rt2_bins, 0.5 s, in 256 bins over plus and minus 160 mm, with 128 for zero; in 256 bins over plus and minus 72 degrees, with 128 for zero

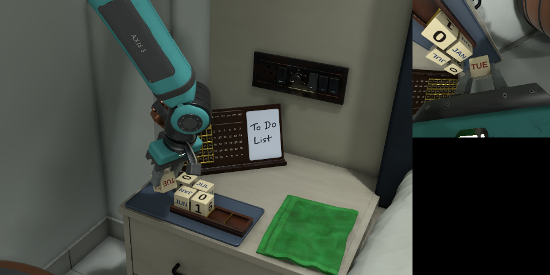R 509 -238 93, 21 34 -92, -83 56 1, 39. Camera -389 -588 706, 85 24 -47, 28 -96 1

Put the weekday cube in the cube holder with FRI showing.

0 126 84 142 97 152 85 255
